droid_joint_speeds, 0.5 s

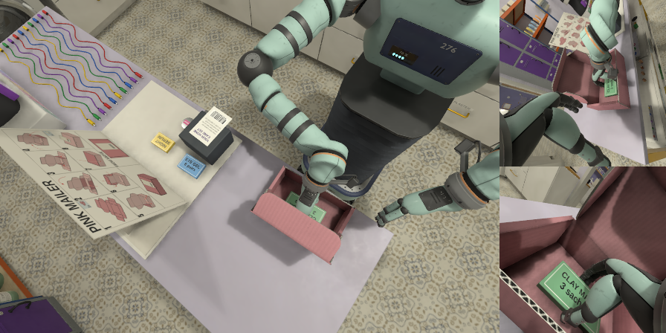R joints 82 36 -75 98 69 -90 109, 553 -19 868, 0 1 -100, 100 6 0, 53, tips 14 4 105, 18 70 106, 4 70 106. L joints 82 72 -51 128 99 -89 59, 470 151 1034, 12 16 -98, -76 65 1, 81, tips 13 11 103, 18 -89 104, 3 -90 105. Torso joints 211. Base. Camera 698 -23 1591, -21 -26 -94, -61 79 -9

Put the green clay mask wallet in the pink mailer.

[0.00, 0.00, 0.00, 0.00, 0.00, 0.00, 0.00, 0.27, -0.001, -0.025, 0.000, 0.000, 0.016, 0.000, 0.000, 0.012, 0.001, 0.00, 0.00, 0.00, 0.00, 0.00, 0.00, 0.00, 0.00, 0.000, 0.000, 0.000, 0.000, 0.000, 0.000, 0.000, 0.000, 0.000, 0.000, 0.000, 0.000, 0.000]
